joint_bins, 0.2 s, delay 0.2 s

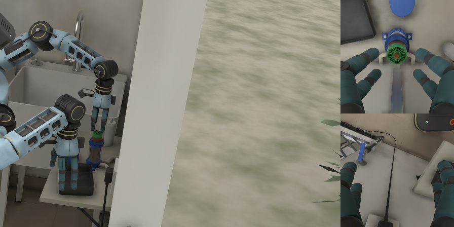R joints 83 115 -50 133 -63 112 115, 242 -403 1046, 0 0 -100, 0 100 0, 112, tips 19 -66 131, 19 66 131, -19 66 131, -19 -66 131. L joints 132 -2 -121 73 -39 79 124, 462 -44 1027, 0 0 -100, 39 92 0, 51, tips 18 34 131, 19 -33 131, -19 -33 131, -19 34 131. Torso joints 624. Base. Camera -143 -1748 1913, 43 81 -40, 90 -39 17

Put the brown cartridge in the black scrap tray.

128 128 128 128 128 128 128 255 128 128 128 128 128 128 128 128 128 128 128 128 124 128 125 133 125 120 130 87 128 128 128 128 129 128 128 129 128 128 127 128 128 128 128 128
